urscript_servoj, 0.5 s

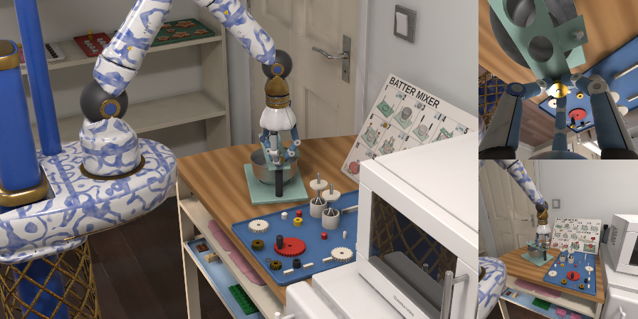R joints -1 29 -18 114 13 39 46, 463 -107 923, -1 -1 -100, 32 -95 1, 23, tips 0 -18 146, 19 2 145, -14 15 146. Torso joints 564. Base. Camera -267 -1564 1753, 35 82 -45, 91 -41 -4
servoj([-0.0122, 0.5046, -0.3211, 1.9902, 0.2250, 0.6839, 0.7993])
rq_move(214)
set_thumb([0.000, -0.018, 0.146])
set_index([0.019, 0.002, 0.145])
set_middle([-0.014, 0.015, 0.146])
set_torso([0.564])
set_base([0.000, 0.000, 0.0000])

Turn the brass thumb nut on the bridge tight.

servoj([-0.1169, 0.5162, -0.4523, 2.0009, 0.3264, 0.6918, 1.2417])
rq_move(242)
set_thumb([0.000, -0.008, 0.141])
set_index([-0.001, 0.010, 0.138])
set_middle([-0.006, -0.008, 0.137])
set_base([0.000, 0.000, -0.0004])
